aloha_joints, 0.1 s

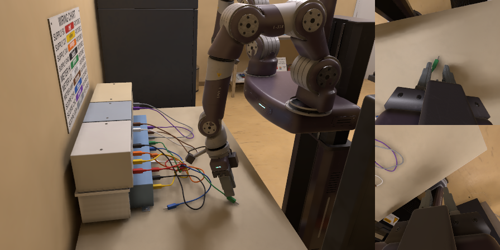R joints 68 27 13 130 -165 -20 126, 170 -413 962, 2 17 -98, -48 -86 -16, 30. L joints 3 26 55 92 -19 25 173, 296 231 856, -29 12 -95, 38 92 0, 30. Torso joints 777. Base. Camera 551 933 1415, -15 -89 -43, -99 16 1
[0.051, 0.462, 0.955, 1.603, -0.330, 0.435, 3.017, 0.32, 1.195, 0.463, 0.225, 2.272, -2.880, -0.344, 2.193, 0.32, 0.777, 0.000, 0.000, 0.000]

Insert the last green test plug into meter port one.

[0.058, 0.444, 0.970, 1.622, -0.343, 0.390, 2.998, 0.32, 1.195, 0.463, 0.226, 2.272, -2.880, -0.344, 2.192, 0.32, 0.777, 0.000, 0.000, 0.000]
